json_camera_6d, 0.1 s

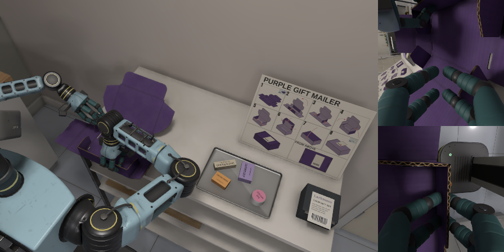R -286 151 1109, -12 74 66, -41 57 -71, 0, tips 19 -5 130, 19 8 130, -19 8 130, -19 -5 129. L -362 -30 1172, 73 64 25, -54 30 79, 4, tips 18 10 131, 19 -10 131, -19 -10 131, -19 10 130. Base. Camera 1029, 3 -60 -80
{"right": {"position": [-0.286, 0.151, 1.109], "rotation": [0.904, 0.358, -0.235, -0.411, 0.570, -0.712], "gripper": 0.000, "thumb": [0.019, -0.005, 0.130], "index": [0.019, 0.008, 0.130], "middle": [-0.019, 0.008, 0.130], "ring": [-0.019, -0.005, 0.129]}, "left": {"position": [-0.362, -0.030, 1.172], "rotation": [-0.431, 0.709, -0.559, -0.535, 0.298, 0.791], "gripper": 0.004, "thumb": [0.018, 0.010, 0.131], "index": [0.019, -0.010, 0.131], "middle": [-0.019, -0.010, 0.131], "ring": [-0.019, 0.010, 0.130]}, "base": [0.000, 0.000, 0.000]}

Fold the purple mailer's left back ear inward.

{"right": {"position": [-0.286, 0.151, 1.109], "rotation": [0.903, 0.360, -0.234, -0.411, 0.568, -0.713], "gripper": 0.000, "thumb": [0.019, 0.018, 0.116], "index": [0.019, -0.030, 0.100], "middle": [-0.019, -0.029, 0.101], "ring": [-0.019, 0.027, 0.106]}, "left": {"position": [-0.371, -0.010, 1.163], "rotation": [-0.430, 0.709, -0.559, -0.535, 0.298, 0.790], "gripper": 0.004, "thumb": [0.018, 0.010, 0.131], "index": [0.019, -0.010, 0.131], "middle": [-0.019, -0.010, 0.131], "ring": [-0.019, 0.010, 0.131]}, "base": [0.000, 0.000, 0.000]}
